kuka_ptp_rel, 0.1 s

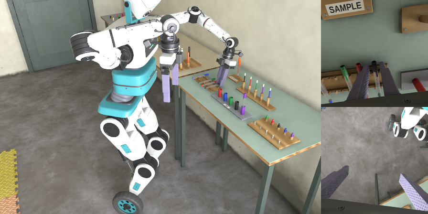R joints -1 120 23 112 126 -96 30, 338 -370 328, 0 0 -100, 0 100 0, 128. L joints 98 46 -122 79 -65 71 65, 478 295 27, -19 -16 -97, 66 -76 0, 26. Torso joints 336. Base. Camera 592 -1340 890, -25 80 -54, 96 27 -4

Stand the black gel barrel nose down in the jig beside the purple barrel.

R: PTP_REL {A1 -0.05, A2 0.04, A3 0.02, A4 -0.03, A5 0.02, A6 0.01, A7 -0.01}
L: PTP_REL {A1 -0.02, A2 -0.06, A3 -0.02, A4 -0.06, A5 0.04, A6 -0.01, A7 -0.02}
